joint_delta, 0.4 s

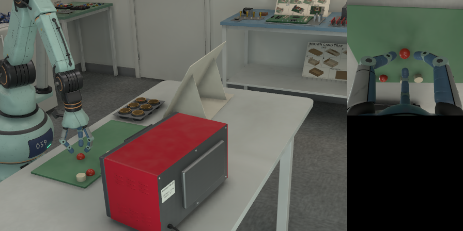R joints 21 15 124 8 32 -86, 344 -136 804, 0 1 -100, 51 86 1, 44, tips 0 -30 147, 26 15 147, -26 15 147. Torso joints 162. Base. Camera 1295 -1247 1520, -42 82 -40, 90 43 -5

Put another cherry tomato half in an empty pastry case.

R503504496494497502499t500500500i500500500m500500500 B500500500
